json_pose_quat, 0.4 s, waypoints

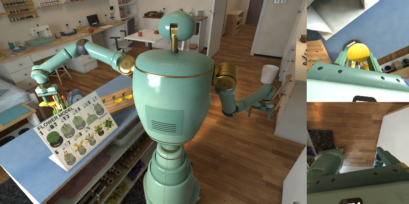R 350 -558 42, 0 -1 -100, 0 -100 1, 110. L -86 722 256, 0 -1 -100, -48 88 -1, 55. Base. Camera -783 -187 876, 78 27 -57, 29 -95 -5
{"right": {"position": [0.350, -0.558, 0.042], "rotation": [0.005, 1.000, -0.002, 0.001], "gripper": 0.110}, "left": {"position": [-0.086, 0.722, 0.256], "rotation": [0.001, -0.250, 0.968, -0.003], "gripper": 0.055}, "base": [0.000, 0.000, 0.000]}

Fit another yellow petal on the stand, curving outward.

{"right": {"position": [0.350, -0.558, 0.043], "rotation": [0.006, 1.000, -0.002, -0.002]}, "left": {"position": [-0.086, 0.722, 0.217], "rotation": [0.000, -0.251, 0.968, 0.000], "gripper": 0.045}}
